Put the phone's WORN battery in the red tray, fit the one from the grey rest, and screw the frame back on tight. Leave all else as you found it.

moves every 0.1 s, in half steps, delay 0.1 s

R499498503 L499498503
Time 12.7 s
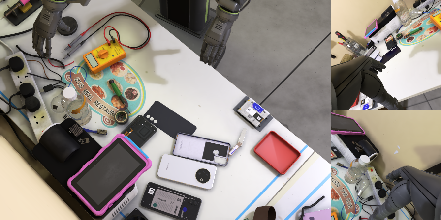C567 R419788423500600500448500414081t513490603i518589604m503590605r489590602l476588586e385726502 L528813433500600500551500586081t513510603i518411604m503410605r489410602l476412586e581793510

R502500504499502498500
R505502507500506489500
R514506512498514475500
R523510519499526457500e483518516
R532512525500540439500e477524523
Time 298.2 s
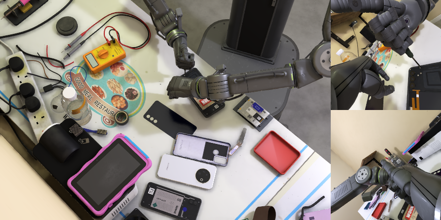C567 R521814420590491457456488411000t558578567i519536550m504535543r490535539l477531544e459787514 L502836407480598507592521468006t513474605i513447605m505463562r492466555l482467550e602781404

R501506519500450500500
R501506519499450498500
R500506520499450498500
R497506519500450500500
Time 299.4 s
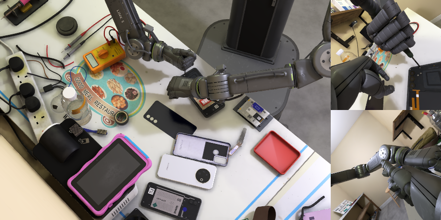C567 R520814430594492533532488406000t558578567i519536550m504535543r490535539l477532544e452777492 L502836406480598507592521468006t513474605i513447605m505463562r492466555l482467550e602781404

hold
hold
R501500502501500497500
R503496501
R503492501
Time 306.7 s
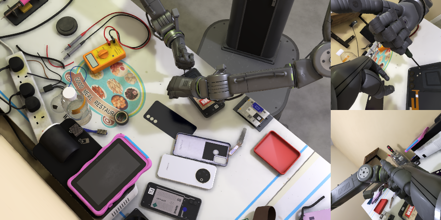C567 R521814421593492463462488408000t558578567i519536550m504535543r490535539l477531544e457785512 L502836407480598507592521468006t513474605i513447605m505463562r492466555l482467550e602781403

R501506517499450498500
R499506518499450498500
R499506518499450498500
R497506519500450500500
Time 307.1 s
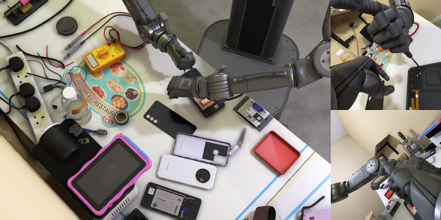C567 R521814424599492490490488401000t558578567i519536550m504535543r490535539l477531544e453780504 L502836407480598507592521468006t513474605i513447605m505463562r492466555l482467550e602781403

R496506517500450500500
R496506517499450498500
R494506516499452498500
R493506514502456499500
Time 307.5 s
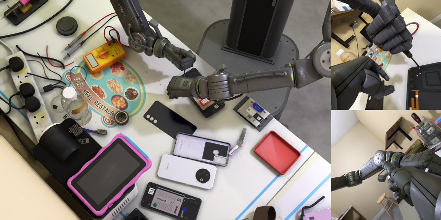C567 R520814428598492519518488402000t558578567i519536550m504535543r490535539l477531544e452777496 L502836407480598507592521468006t513474605i513447605m505463562r492466555l482467550e602781403

R494506511502462499500
hold
R498506505499486498500
R499506503
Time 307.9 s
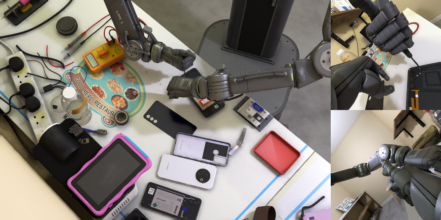C567 R520814430594492534533489406000t558578567i519536550m504535543r490535539l477531544e452777491 L502836407480598507592521468006t513474605i513447605m505463562r492466555l482467550e602781403

hold
hold
R500500500
R503496501
R503492501
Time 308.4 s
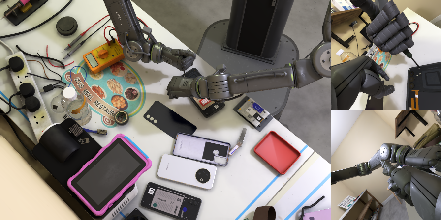C567 R520814430593492535534488407000t558578567i519536550m504535543r490535539l477531544e452777491 L502836407480598507592521468006t513474605i513447605m505463562r492466555l482467550e602781403

R503488501
hold
hold
hold
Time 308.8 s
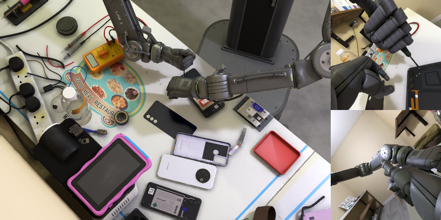C567 R519812430593491536534488407000t558578567i519536550m504535543r490535539l477531543e452776491 L502836407480598507592521468006t513474605i513447605m505463562r492466555l482467550e603781403

hold
hold
R507496486500544500500
R512494471499588498500
R509494464499618498500
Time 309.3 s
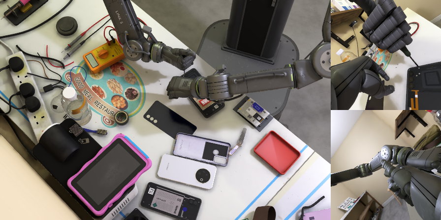C567 R520812428597491523522487403000t558578567i519536550m504535543r490535539l477531543e451777498 L502836406480598507592521468006t513474605i513447605m505463562r492466555l482467550e603781403

R503498462502626499500e538560616
R496502460504628500500
R490504461504628500500
R479506465504628500500
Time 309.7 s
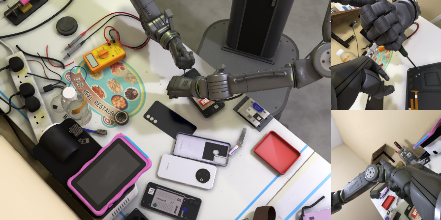C567 R520810418587489453452486414000t558578567i519536550m504535543r490535539l477531543e462791517 L502836407480598507592521468006t513474605i513447605m505463562r492466555l482467550e603781403

R466506471506632500500e702634573
R458508478506634500500
R456508484506634498500
R457510490504632498500
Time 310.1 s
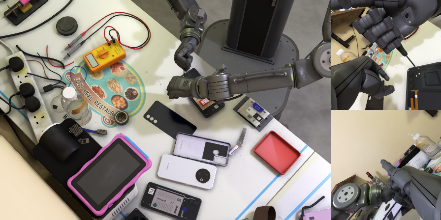C567 R513811411531489405405487471000t558578567i519536550m504535543r490535539l477531543e497812525 L502836407480598507592521468006t513474605i513447605m505463562r492466555l482467550e602781403

R459508495503626497500
R474506500501590497500
R490504502501548497500
hold
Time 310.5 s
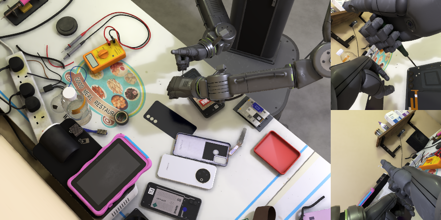C567 R504812410468491406406488533000t558578567i519536550m504535543r490535539l477531543e522818514 L502836406480598507592521468006t513474605i513447605m505463562r492466555l482467550e602781403

R499504503
R499504503
R501506502
hold
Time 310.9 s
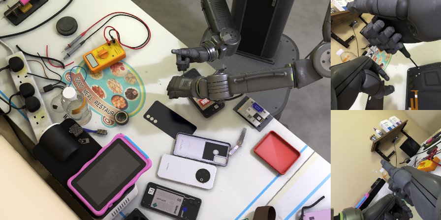C567 R504813411464491407408488537000t558578567i519536550m504535543r490535539l477531543e523818513 L502836407480598507592521468006t513474605i513447605m505463562r492466555l482467550e602781403

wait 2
R501506502
R502508504
R506508504500490500500
R508508503498480501500
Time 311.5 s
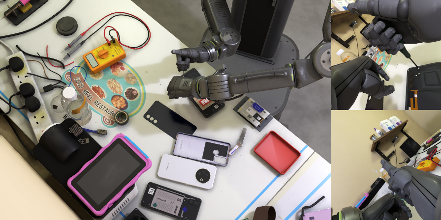C567 R504814410465492407407488536000t558578567i519536550m504535543r490535539l477532544e523818514 L502836407480598507592521468006t513474605i513447605m505463562r492466555l482467550e602781404

R510508502498470501500e451496527
R514508503497462499500e437492531
R517506504497456499500e428488535
R517506504497452499500e424484536
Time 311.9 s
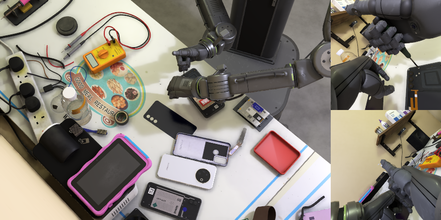C567 R507814410484492402402488516000t558578567i519536550m504535543r490535539l477532544e514817519 L502836407480598507592521468006t513474605i513447605m505463562r492466555l482467550e602781404

R518506506497450499500
R516506508497450499500
R516506508497452499500
R516506508497452499500
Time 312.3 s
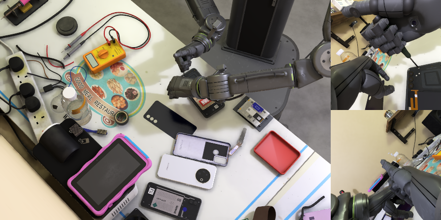C567 R510814411513492401401488488000t558578567i519536550m504535543r490535539l477532544e501813524 L502836407480598507592521468006t513474605i513447605m505463562r492466555l482467550e602781404

R515506511497452499500
R515506511497450499500
R514506512497450499500
R514508512497450499500
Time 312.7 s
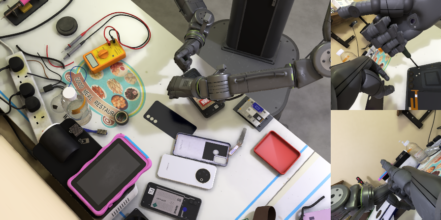C567 R514814412540492409409488461000t558578567i519536550m504535543r490535539l477532544e488808526 L502836407480598507592521468006t513474605i513447605m505463562r492466555l482467550e602781404

R512508514497452499500
R512508514499452498500
R511506515499450498500
R511506515499450498500
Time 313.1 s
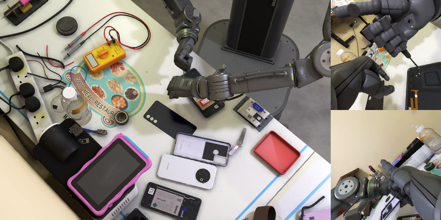C567 R517814414564492423423488437000t558578567i519536550m504535543r490535539l477532544e474800524 L502836407480598507592521468006t513474605i513447605m505463562r492466555l482467550e602781404

R509506516499450498500
R507506517499450498500
R508506518499450498500
R505508517499450498500
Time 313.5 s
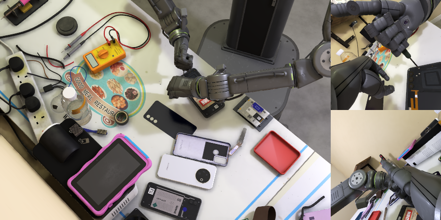C567 R519814417583492444444488418000t558578567i519536550m504535543r490535539l477531543e462791518 L502836407480598507592521468006t513474605i513447605m505463562r492466555l482467550e602781404

R503508518499450498500
R501508519499450498500
R501508519499450498500
R500508520499450498500
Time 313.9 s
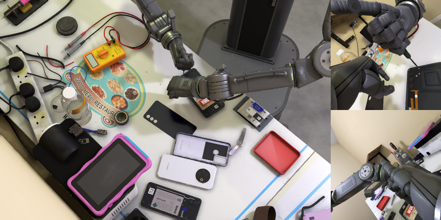C567 R520814421595492470469488406000t558578567i519536550m504535543r490535539l477531543e455783509 L502836407480598507592521468006t513474605i513447605m505463562r492466555l482467550e602781404

R499508518499450498500
R497508519501450497500
R497508519502450499500
R494508518502450499500
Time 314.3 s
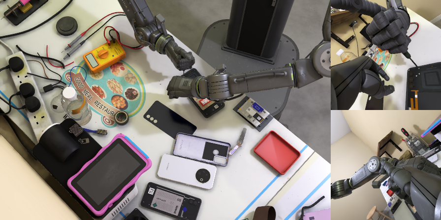C567 R520814425600492498497488401000t558578567i519536550m504535543r490535539l477531544e452778502 L502836407480598507592521468006t513474605i513447605m505463562r492466555l482467550e602781404

R494508516501452497500
R494508516501452497500
R493508514501456497500
R494508511502462499500
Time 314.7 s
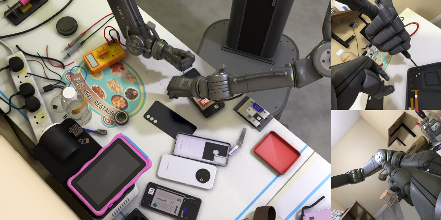C567 R520814428597492525524488404000t558578567i519536550m504535543r490535539l477531544e452777494 L502836407480598507592521468006t513474605i513447605m505463562r492466555l482467550e602781404

R495508509502476499500
hold
R497508503501496497500
hold
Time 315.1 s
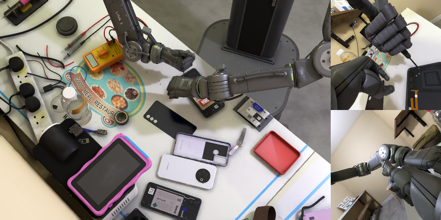C567 R519814430593493535534488407000t558578567i519536550m504535543r490535539l477531544e452777491 L502836407480598507592521468006t513474605i513447605m505463562r492466555l482467550e602781404

hold
hold
R500500500
R501496502
R501490502
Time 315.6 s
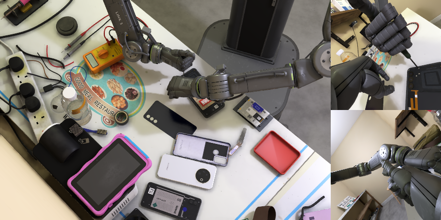C567 R519814430593493535534488407000t558578567i519536550m504535543r490535539l477531544e452777491 L502836407480598507592521468006t513474605i513447605m505463562r492466555l482467550e602781404

R501488502
Rl500501498
hold
hold
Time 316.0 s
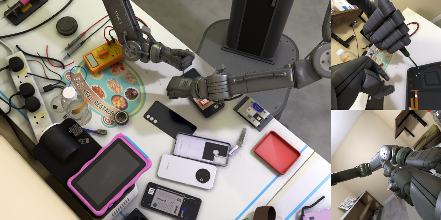C567 R519812430593491535534489407000t558578567i519536550m504535543r490535539l477531543e452776492 L502836407480598507592521468006t513474605i513447605m505463562r492466555l482467550e602781403

hold
hold
R507496486499542498500
R512494471497586499500
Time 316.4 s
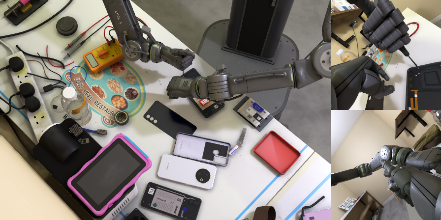C567 R519812429595491530529488405000t558578567i519536550m504535543r490535539l477531543e452776493 L502836406480598507592521468006t513474605i513447605m505463562r492466555l482467550e603781403

R511494463500618500500
R505498461503626501500e538560616
R497502462504628500500e576594618
R491506463504628500500e622624614
